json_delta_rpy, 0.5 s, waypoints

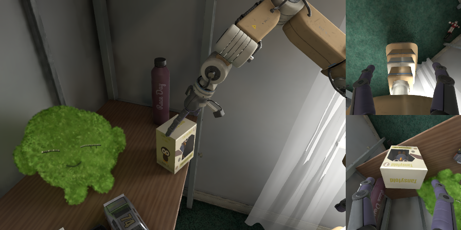R 420 -532 951, 16 -36 -92, 92 40 0, 126, tips 0 -74 146, 0 74 147. L 282 -32 976, 0 0 -100, 0 -100 0, 126, tips 0 75 146, 0 -74 147. Camera 729 -17 1394, -38 -73 -57, -89 45 2

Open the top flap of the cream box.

{"right": {"position": {"x": -1.1, "y": 0.3, "z": -28.8}, "thumb": {"thumb_x": 0.0, "thumb_y": 1.0, "thumb_z": 1.0}, "index": {"index_x": 0.0, "index_y": -2.0, "index_z": 1.0}}, "left": {"position": {"x": 0.4, "y": 0.2, "z": -0.2}, "rotation": {"roll": -0.1, "pitch": -0.1, "yaw": 0.0}}}
